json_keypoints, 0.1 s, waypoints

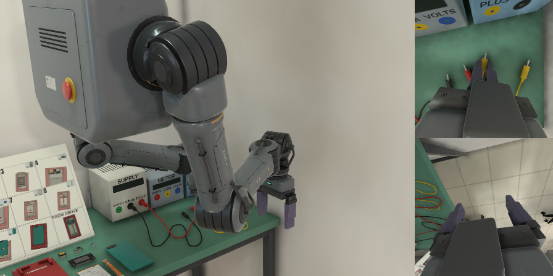R 463 -22 114, 0 0 -100, 0 -100 0, 94. L 483 355 16, 14 35 -93, 93 -38 0, 12. Base. Camera -435 -935 764, 57 76 -31, 80 -60 -4
{"right": {"points": [462.8, -22.0, 234.2, 462.8, 35.0, 114.2, 462.8, -79.0, 114.2]}, "left": {"points": [466.0, 312.9, 127.6, 497.7, 348.5, 16.4, 468.2, 360.6, 16.4]}, "base": [0.0, 0.0, 0.000]}

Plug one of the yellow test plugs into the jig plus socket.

{"right": {"points": [462.8, -22.0, 233.7, 462.8, 35.0, 113.7, 462.8, -79.0, 113.7]}, "left": {"points": [469.0, 316.9, 157.6, 495.2, 354.8, 46.4, 476.7, 362.4, 46.4]}, "base": [0.1, -0.1, 0.000]}
